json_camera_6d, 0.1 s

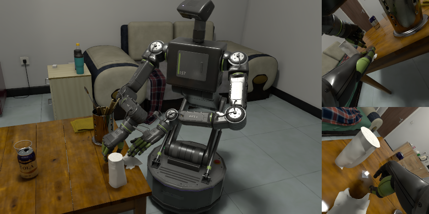R -215 222 1170, -24 87 44, -76 11 -64, 14, tips 15 26 124, 15 67 125, 7 44 74, -10 41 66, -21 39 60. L -81 222 1305, -26 93 27, 75 1 66, 19, tips 55 -104 74, 25 -133 107, 4 -143 111, -17 -138 105, -40 -123 85. Camera 1323, 5 -90 -43
{"right": {"position": [-0.215, 0.222, 1.170], "rotation": [0.602, 0.486, -0.633, -0.761, 0.110, -0.639], "gripper": 0.014, "thumb": [0.015, 0.026, 0.124], "index": [0.015, 0.067, 0.125], "middle": [0.007, 0.044, 0.074], "ring": [-0.010, 0.041, 0.066], "little": [-0.021, 0.039, 0.060]}, "left": {"position": [-0.081, 0.222, 1.305], "rotation": [-0.609, -0.375, 0.699, 0.751, 0.012, 0.660], "gripper": 0.019, "thumb": [0.055, -0.104, 0.074], "index": [0.025, -0.133, 0.107], "middle": [0.004, -0.143, 0.111], "ring": [-0.017, -0.138, 0.105], "little": [-0.040, -0.123, 0.085]}}

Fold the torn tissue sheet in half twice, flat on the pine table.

{"right": {"position": [-0.215, 0.221, 1.171], "rotation": [0.609, 0.484, -0.628, -0.756, 0.114, -0.645], "gripper": 0.014, "thumb": [0.015, 0.025, 0.124], "index": [0.015, 0.068, 0.125], "middle": [0.006, 0.044, 0.074], "ring": [-0.010, 0.041, 0.066], "little": [-0.021, 0.039, 0.059]}, "left": {"position": [-0.081, 0.222, 1.305], "rotation": [-0.608, -0.376, 0.699, 0.751, 0.012, 0.660], "gripper": 0.019, "thumb": [0.055, -0.104, 0.074], "index": [0.025, -0.133, 0.108], "middle": [0.004, -0.143, 0.111], "ring": [-0.016, -0.138, 0.105], "little": [-0.040, -0.123, 0.085]}}
